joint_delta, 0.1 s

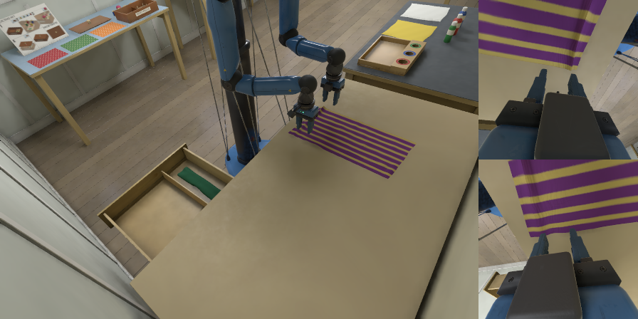R joints -20 -8 107 0 -98 -70, 366 -115 857, 1 0 -100, 100 0 1, 45. L joints -18 -9 107 0 -98 -75, 366 122 857, 1 0 -100, -100 5 -1, 45. Torso joints 771. Base. Camera 811 -938 1698, -50 45 -74, 76 64 -13

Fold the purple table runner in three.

R524577442499481476500 L520582439498473485500 B500500500
